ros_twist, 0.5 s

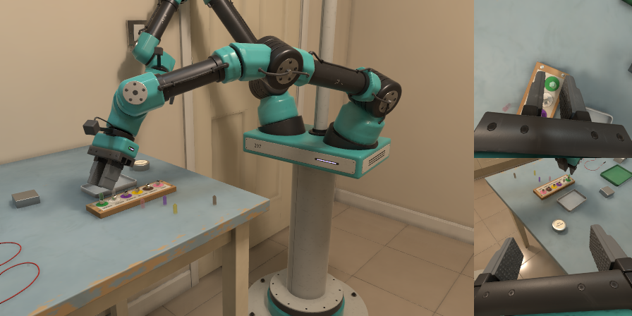R 512 -306 193, 68 61 -40, 73 -63 26, 94. L 878 -68 69, 57 8 -82, 16 -99 1, 24. Camera 1330 679 399, -74 -59 -32, -63 78 0

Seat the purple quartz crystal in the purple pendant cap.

right_twist: {linear: {x: 0.000, y: 0.000, z: 0.000}, angular: {x: 0.00, y: 0.00, z: 0.00}}
right_gripper: {position: 0.094}
left_twist: {linear: {x: -0.149, y: 0.121, z: 0.014}, angular: {x: 0.00, y: 0.01, z: -0.35}}
left_gripper: {position: 0.027}
